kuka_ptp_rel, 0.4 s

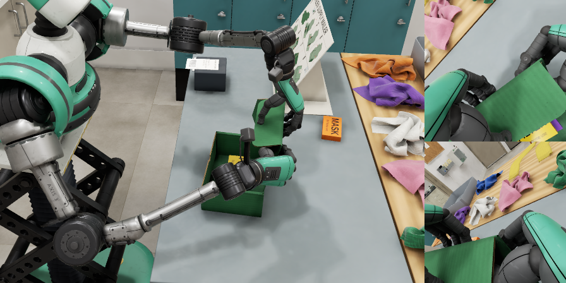R joints 33 28 -17 98 75 -47 49, 595 -74 984, 4 97 -25, 99 -7 -12, 3, tips 21 30 123, 21 48 124, 3 47 125, -12 47 120, -27 49 109. L joints 91 4 -61 57 60 -101 40, 576 -17 1011, -44 4 -90, -89 9 44, 47, tips 15 -18 125, 21 -79 126, 4 -79 126, -12 -78 121, -27 -76 109. Torso joints 235. Base. Camera 498 -1046 1719, -5 80 -60, 100 8 2

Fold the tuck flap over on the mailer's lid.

R: PTP_REL {A1 1.07, A2 2.45, A3 -0.57, A4 2.17, A5 -2.25, A6 -4.09, A7 4.86}
R: GRIP(7.8)
R: SET_thumb({thumb_x 1.0, thumb_y -28.1, thumb_z 9.0})
R: SET_index({index_x 1.4, index_y 16.0, index_z 6.0})
R: SET_middle({middle_x -1.5, middle_y 9.7, middle_z 3.7})
R: SET_ring({ring_x -0.6, ring_y 5.5, ring_z 1.0})
R: SET_little({little_x 0.1, little_y 3.5, little_z 0.0})
L: PTP_REL {A1 -0.13, A2 0.30, A3 0.05, A4 0.76, A5 0.02, A6 -0.20, A7 0.35}
L: GRIP(27.6)
L: SET_thumb({thumb_x -0.7, thumb_y -1.3, thumb_z -0.3})
L: SET_index({index_x 0.1, index_y 1.2, index_z -0.4})
L: SET_middle({middle_x 0.0, middle_y 1.0, middle_z -0.4})
L: SET_little({little_x 0.1, little_y 1.8, little_z 0.0})
